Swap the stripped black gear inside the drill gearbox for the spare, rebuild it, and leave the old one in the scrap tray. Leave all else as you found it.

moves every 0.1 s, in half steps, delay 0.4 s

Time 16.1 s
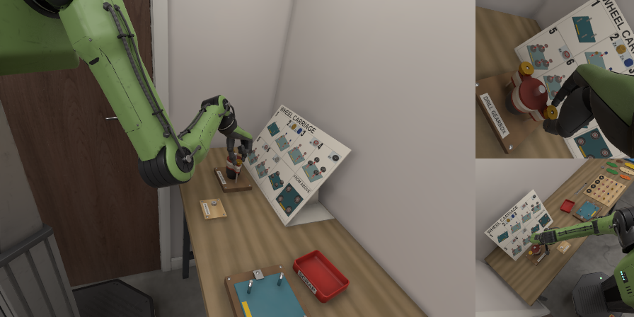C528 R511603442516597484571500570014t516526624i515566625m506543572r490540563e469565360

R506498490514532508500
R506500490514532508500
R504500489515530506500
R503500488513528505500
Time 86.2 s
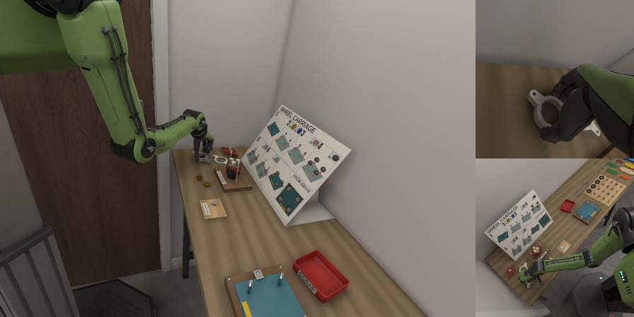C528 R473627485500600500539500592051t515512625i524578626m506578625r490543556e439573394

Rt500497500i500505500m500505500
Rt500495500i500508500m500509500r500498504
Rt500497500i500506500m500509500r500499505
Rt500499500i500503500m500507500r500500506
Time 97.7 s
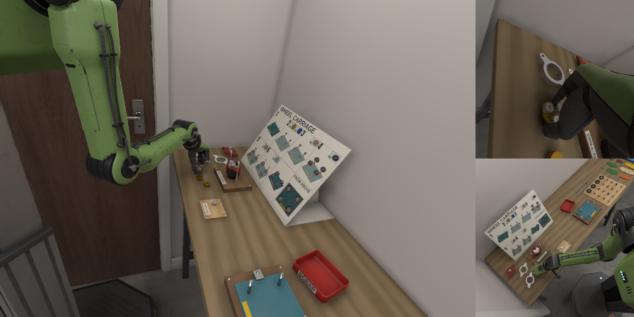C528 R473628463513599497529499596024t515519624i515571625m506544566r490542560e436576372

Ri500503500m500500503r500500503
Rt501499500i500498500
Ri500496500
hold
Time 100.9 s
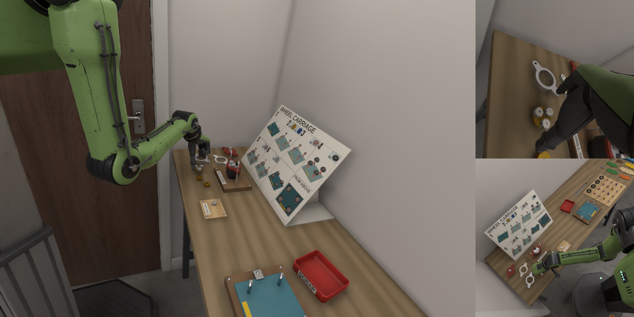C528 R473620463513599496529500596062t515494625i515598626m506543574r490540566e437576372

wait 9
R500482500t500512502i500487502
R502464497500502500500t500517500i500483498
R510458476504510500500t500515499i500485496
R521464450509518501500t500510493i500488486
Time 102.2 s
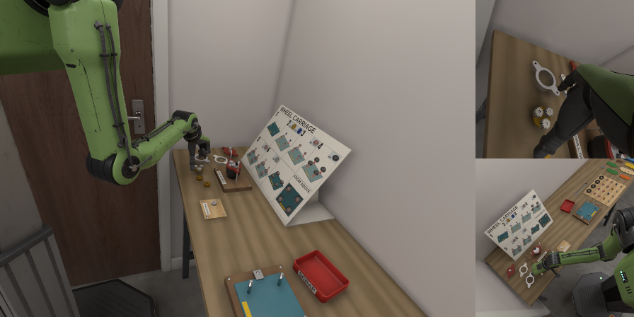C528 R473620463513599496529500596072t515487623i515605624m506543574r490540566e437576372

R530474422514524499500t500511487i501489485
R537480410517524499500t501510485i502490489
R539482407517520499500t501511489i502490496
R541478412515512498500t501511494i501491499
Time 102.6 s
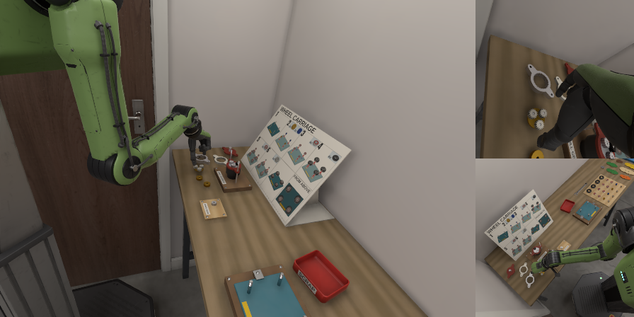C528 R474615461513599497531499595047t515503624i515588623m506543574r490540566e438575370

R543474421514504497500t501509498i500495499
R543472432511498497500t501507500i500497500
R540470445508492498500t499498500i500498499m500500499r500500499
R537470457507486500500t499496500i500497500m500500501r500500501
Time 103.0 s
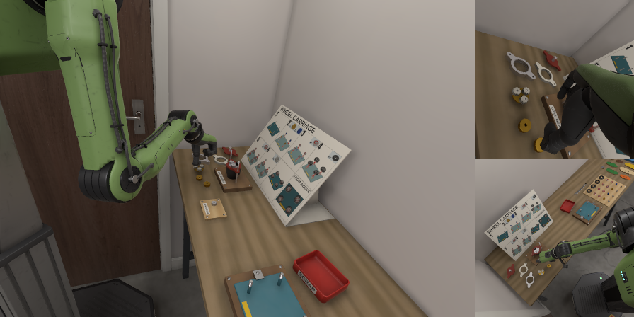C528 R481610444514599506546488588027t516517608i517574608m506543574r490540566e446570349

R531470472504480500500t500501500m500500501r500500501
R528470484502478501500
R526470495498476503500t501504500
R527468502498474503500t500501499i500498499m500500499r500500499
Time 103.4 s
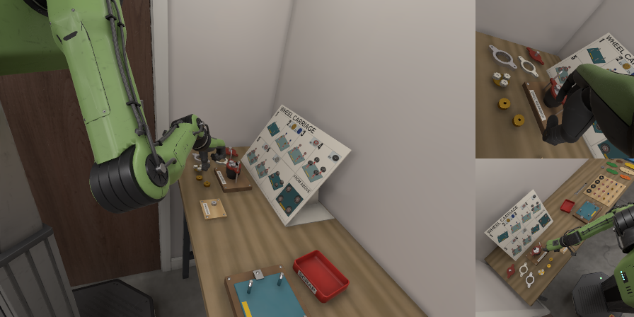C528 R489604430516598514545480587015t517525607i517568608m506543574r490540566e467552328

R525468513495472504500t501503499i501496499m500500498r500500498e595380555
R524466522493470503500t500500499i500499500m500500499r500500499
R526464530491470504500t500503499i500498499m500500499r500500499
R528458540491470504500t500501501i499502501m500500501r500500501
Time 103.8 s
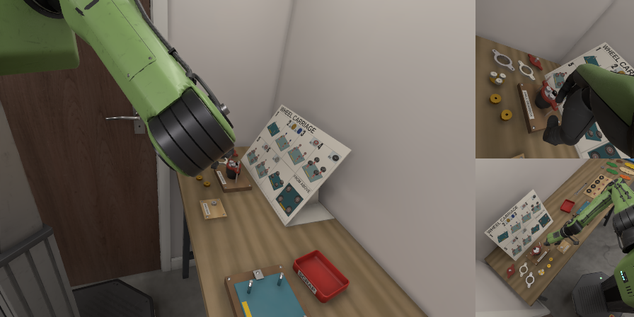C528 R495598426512598518532479592014t517526607i517566608m506543575r490540567e490528326

R528452547489470503500
R527446553489468503500
R527438560489468503500i500501500
R528430566490468501500
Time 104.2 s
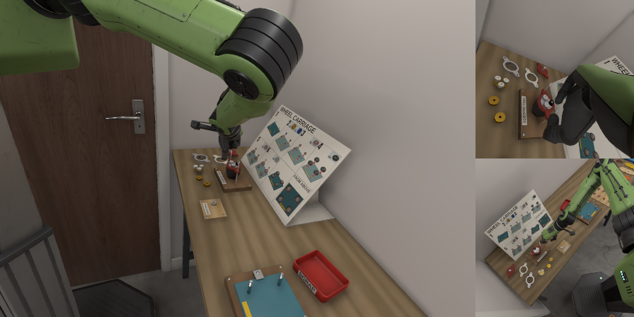C528 R500591430506599516512483598011t517528606i518563607m506543573r490540565e508504340

R527426565488472500500
R522430557488478500500
R516444544491484499500
R510460529494488499500
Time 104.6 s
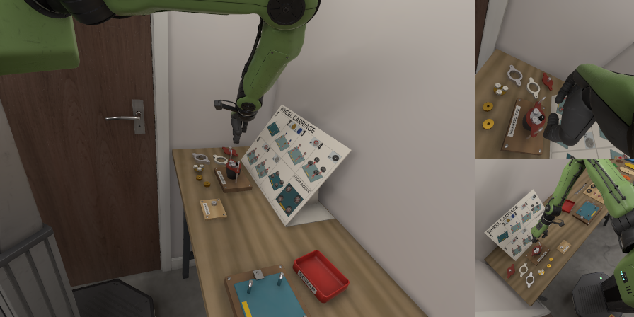C528 R506581440500600509491491599010t517529607i517565608m506543574r490540566e515481363

R506480513
R503492502
hold
hold
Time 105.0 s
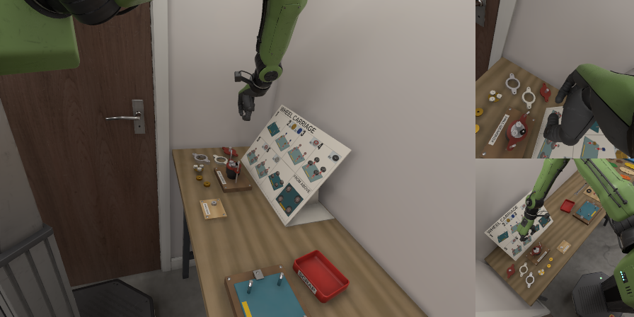C528 R511567452500600501474499597011t517529607i518566608m506543574r490540566e512465381

hold
R497506501
R498516499e500518500
R500532500e500532500
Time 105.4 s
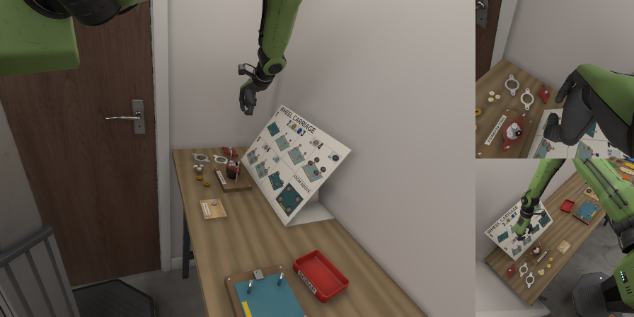C528 R512564453500600500472500596011t517529607i518566608m506543574r490540566e511463383

R502544501e500542500
R502554501e501550503
R499558502e501550503
R499556502e501548503
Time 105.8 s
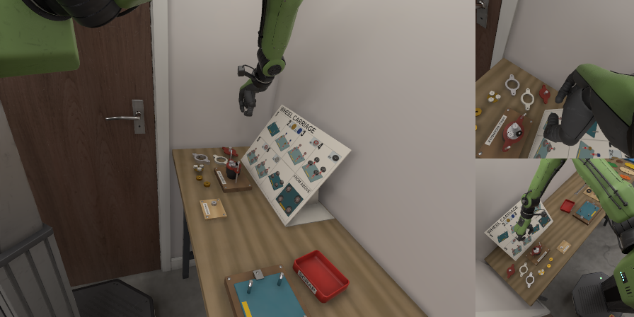C528 R511566453500600500472500596011t517529607i518566608m506543574r490540566e511464383

R498554503e501548503
R501550503e500546500
R500552504e500548500
R500548504e500546500
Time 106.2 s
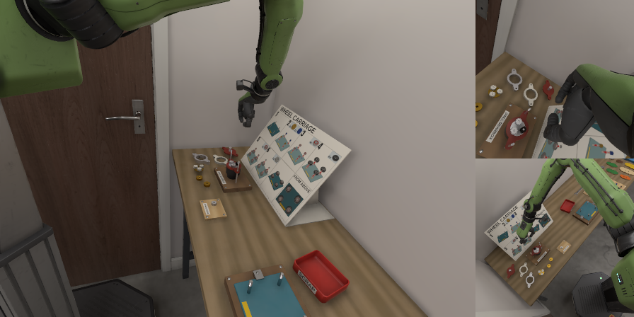C528 R511576453500600499472501596011t517529607i518566608m506543574r490540566e511474383

R500550504e500546500
R500550504e500546500
R501552503e500548500
R501550503e500548500
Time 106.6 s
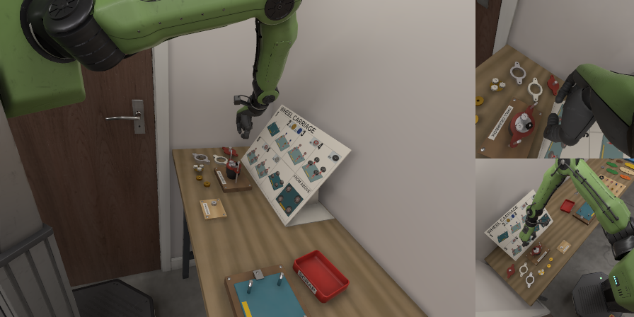C528 R511586453501600499472501596011t517529607i518566608m506543574r490540566e511484383

R501546503e501546498
R500536504e499544497
R500524504e499530497
hold
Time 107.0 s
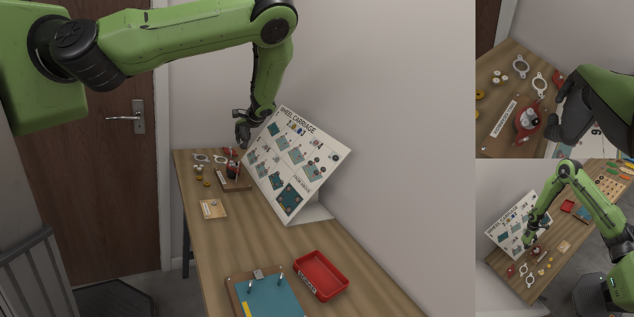C528 R511596453501600499472501596011t517529607i518566608m506543574r490540566e511494383

R498500499
hold
hold
hold
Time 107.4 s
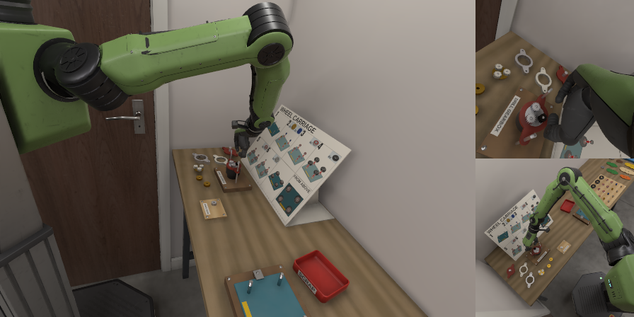C528 R511604453500600500472500596011t517529607i518566608m506543574r490540566e511503383

R501502498
hold
R501500498
hold
hold
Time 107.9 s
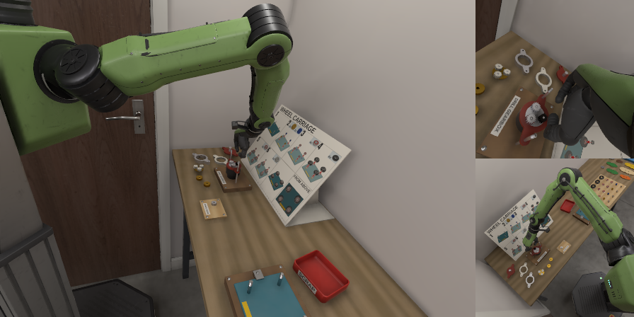C528 R511604453500600500472500596011t517529607i518566608m506543574r490540566e511503383

R500502500
R500510500e500510500
R498526499e500526500
R500542500e500540500
R500550500e500546500
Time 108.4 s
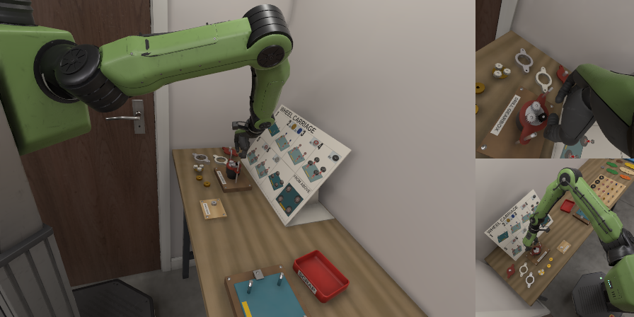C528 R512604453500600500471500596011t517529607i518566608m506543574r490540566e511503383

R501546503e500546500
R499530502e500532500
R499512502
hold
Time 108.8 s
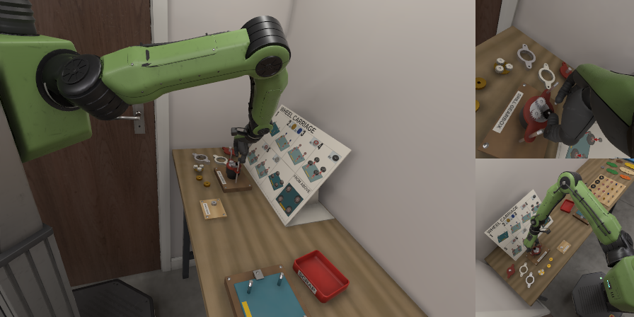C528 R512611453500600500472500596011t517529607i518566608m506543574r490540566e511507383

hold
hold
Rt500502500i500499501
Rt500505500i500496501
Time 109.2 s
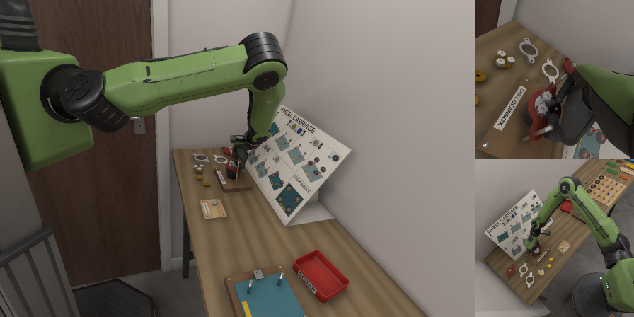C528 R512616453500600500472500596010t517529607i518565607m506543574r490540566e511514383

hold
Ri500495500
Rt500497499i500495500
Ri500495500
R500502500t500500499i500499500
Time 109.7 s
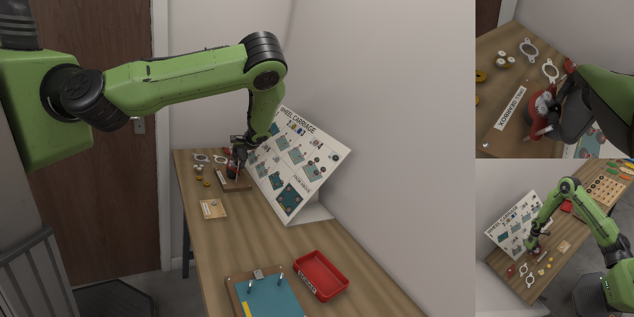C528 R512616453500600500472500596007t517532607i518563608m506543574r490540566e511514383

Rt501504499i501498499m500500499r500500498
Rt501506498i501496497m500500497r500500497
Rr500500497
Rt500506498i501494497m500500497r500500497
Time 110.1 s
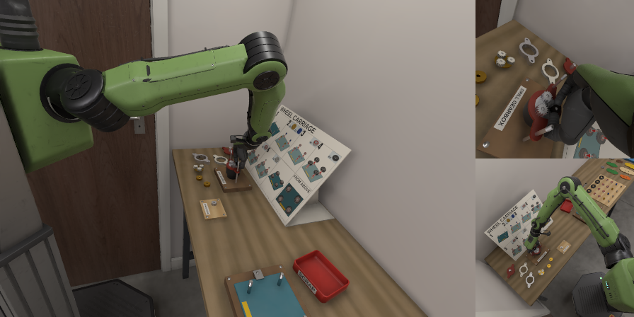C528 R512615453500600500472500596006t517530606i518559608m506543574r490540566e511514383

Ri501494498m500500497r500500497
Rt500505498m500500497r500500497
Rm500500497r500500497
Rm500500497r500501497
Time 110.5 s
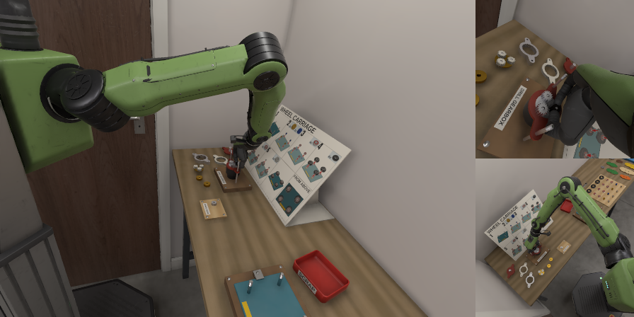C528 R512616453500600500472500596003t518533606i519559607m506543571r490540563e511514383

hold
R500496500m500500497r500501498
R500484500e500484500
R500468500e500468500
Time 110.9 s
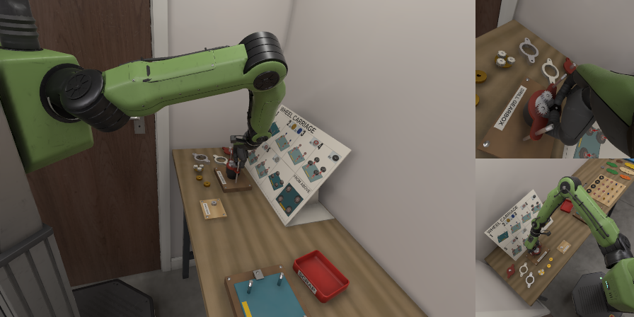C528 R512616453500600500472500596003t518533606i519559607m507543567r490540559e511514383

R500452500m500501498r500501499e499456497
R498440499e499450497
R498442499e499450497
R499446497e499452497
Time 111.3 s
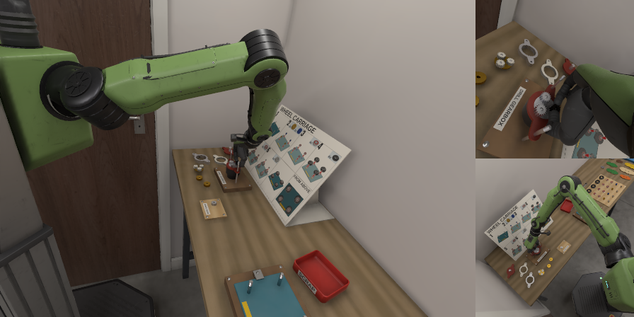C528 R512614453500600500472500596003t518533606i519559608m507543564r490542557e511513383

R499450497e501454498
R499450497e500454500
R499450497e500454500
R499456497e500454500
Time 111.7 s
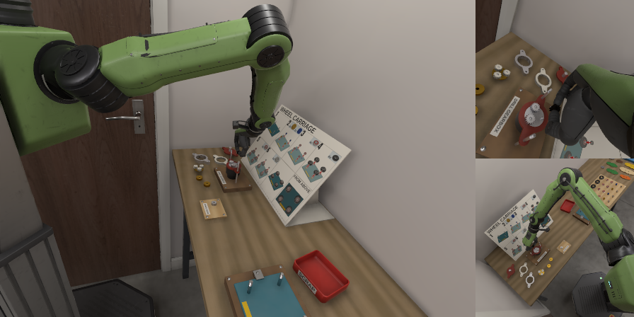C528 R512602453499600500471499596003t518533606i519559608m507544563r490543556e511503382

R499468497e502462501
Re502480501
hold
hold
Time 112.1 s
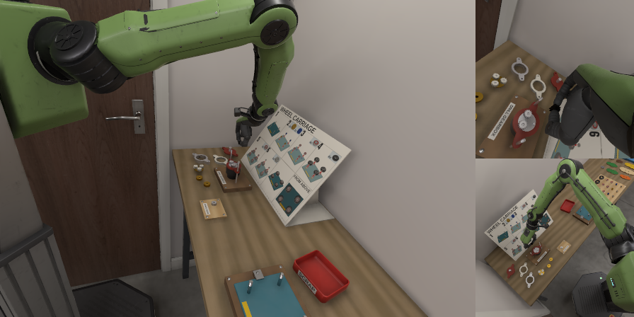C528 R512592453499600500471499596003t518533606i519559608m507544562r490543556e511493382

hold
R500498500
R501498498
R513506489499496502500
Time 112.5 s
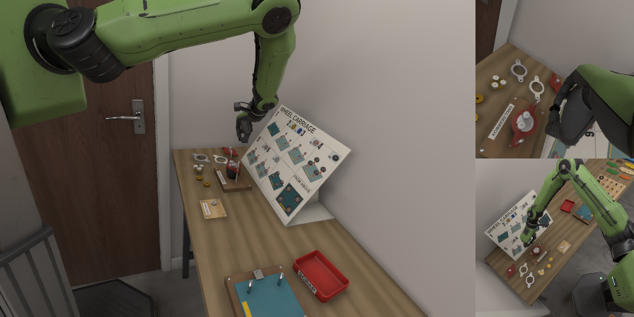C528 R512590453500600500472500596003t518533606i519559608m507544562r490543556e511488383

R528514477499492502500
R549524461500486504500
R562528446501484505500
R569528434501482505500
R566524425501480505500
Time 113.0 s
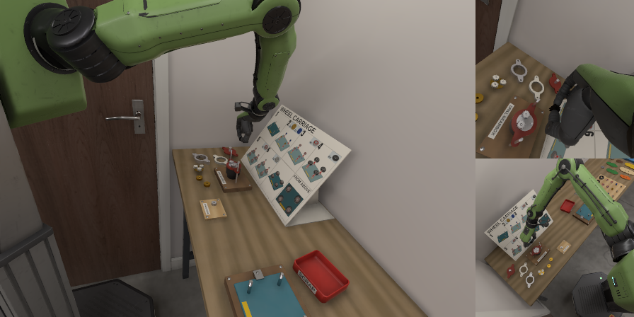C528 R512590452500600500471500596003t518533606i519559608m507544562r490543556e511489382

R563518419502480508500
R554514413502482508500
R548510408504484509500
R543504405504488509500
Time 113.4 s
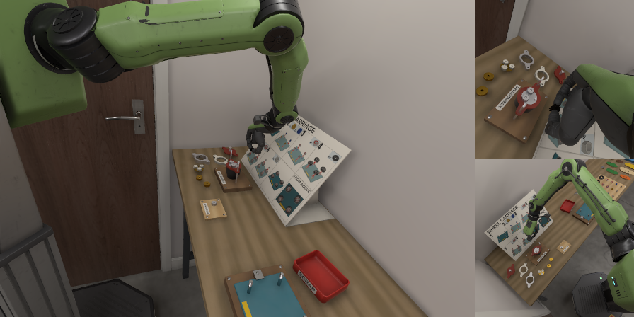C528 R524595442496600500461498592003t518533606i519559608m507544562r490543556e514496376

R540502402503492511500
R538500401504496509500
R538500401502500508500
R535500402501504505500
